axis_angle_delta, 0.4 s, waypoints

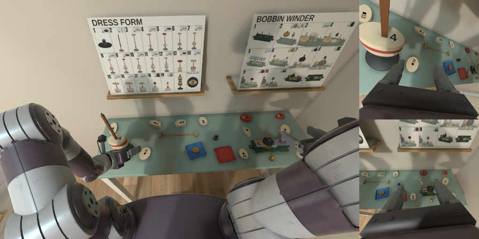R 287 -411 360, 85 -3 -52, 8 -98 18, 75. L 369 207 143, 66 -36 -66, -14 -92 37, 74. Base. Camera 17 -3 787, 63 -3 -77, -4 -100 0

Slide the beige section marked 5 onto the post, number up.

right position: 0.0 0.0 0.0
left position: 0.6 -5.0 1.4; rotation: 0.16 -0.34 -0.93 26.3
